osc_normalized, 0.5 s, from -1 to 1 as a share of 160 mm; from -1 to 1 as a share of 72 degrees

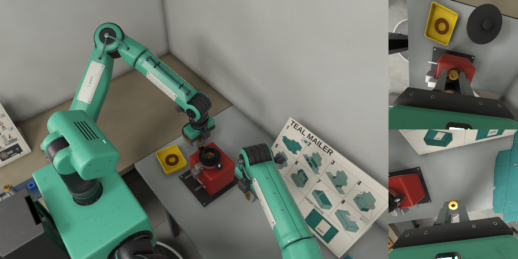R 467 -211 220, 0 0 -100, 0 -100 0, 21. L 486 81 177, 0 0 -100, 100 4 0, 31. Base. Camera 62 -536 1142, 36 55 -76, 80 -59 -5

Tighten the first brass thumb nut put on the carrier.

[0.001, 0.002, 0.000, 0.000, 0.000, 0.000, 1.00, 0.004, 0.000, 0.002, 0.000, 0.000, 0.003, 1.00, 0.000, 0.000, 0.000]
